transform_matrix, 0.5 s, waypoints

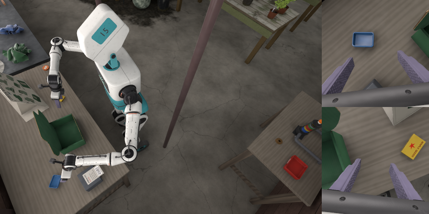R 465 -176 142, 20 -6 -98, -40 -92 -2, 70. L 581 331 132, 38 -21 -90, -47 -89 1, 106. Base. Camera 278 771 1329, -34 -39 -85, -85 52 10
right matrix: 0.894 -0.398 0.203 0.465 -0.394 -0.917 -0.062 -0.176 0.211 -0.025 -0.977 0.142; gripper: 0.070
left matrix: 0.797 -0.465 0.385 0.581 -0.415 -0.885 -0.211 0.331 0.439 0.008 -0.899 0.132; gripper: 0.106
base: 0.000 0.000 0.000

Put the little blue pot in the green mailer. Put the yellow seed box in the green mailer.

right matrix: 0.727 -0.670 0.152 0.476 -0.655 -0.742 -0.141 -0.296 0.207 0.003 -0.978 0.118; gripper: 0.084
left matrix: 0.712 -0.610 0.346 0.675 -0.549 -0.792 -0.266 0.329 0.437 -0.001 -0.899 0.114
